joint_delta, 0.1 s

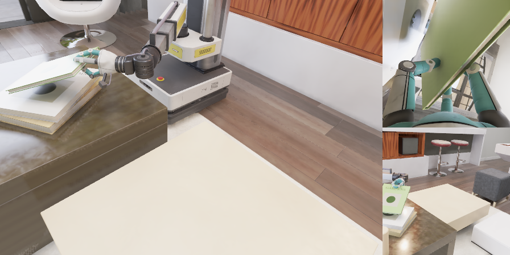R joints -40 131 131 -88 -89 90, 730 269 290, 66 -75 -2, 0 -3 100, 8, tips 0 -21 142, 6 6 143, -4 6 143. Torso joints 125. Camera 1007 1145 712, -54 -53 -65, -74 67 6

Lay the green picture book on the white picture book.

R517501501503492500514t500525487i471481470m527481471
